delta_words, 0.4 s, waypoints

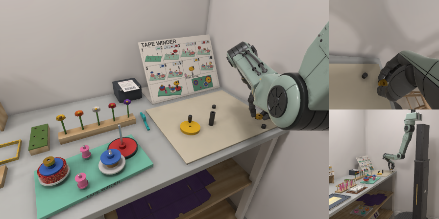R 377 419 621, 0 100 0, 97 0 -24, 18, tips 19 36 149, 31 69 150, 8 76 149, -14 51 68. Base. Camera 483, 0 54 84, 100 0 0

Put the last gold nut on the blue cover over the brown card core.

R left 90 up 12 near 38 ccw 29 close 15t502509498i499493498m500497499r500499501 B500500500
